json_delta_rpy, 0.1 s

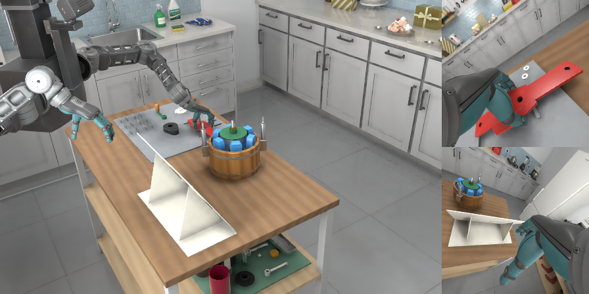R 400 -400 394, 0 0 -100, 98 17 0, 96, tips 15 -12 123, 21 106 124, 4 106 125, -13 107 122. L 527 340 35, 3 -4 -100, -71 -70 1, 68, tips 16 -6 124, 21 -87 125, 4 -91 125, -13 -92 121. Base. Camera 1088 -1455 1035, -22 83 -51, 97 23 -6

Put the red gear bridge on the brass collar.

{"left": {"position": {"x": 0.2, "y": 0.1, "z": 11.6}, "grip": 0.55}}
